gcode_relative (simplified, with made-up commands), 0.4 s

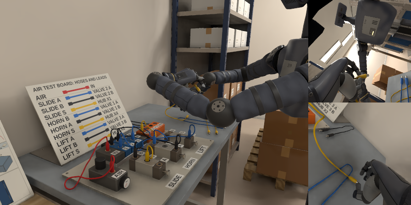R 494 -306 869, 0 0 -100, 99 -17 0, 14, tips 17 27 106, 18 68 108, 6 44 74, -10 41 66, -21 39 59. L 449 -93 1057, -41 -73 -54, 76 5 -65, 1, tips 18 -35 107, 19 -56 109, 6 -45 63, -10 -43 56, -22 -41 51. Base. Camera 448 938 1251, 18 -95 -25, -98 -19 0

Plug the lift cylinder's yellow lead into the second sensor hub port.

T1 G91 G1 X1.5 Y1.0 Z-28.5 A0.0 B0.0 C0.0 S14.0
T2 G91 G1 X0.0 Y0.0 Z0.0 A0.0 B0.0 C0.0 S0.5
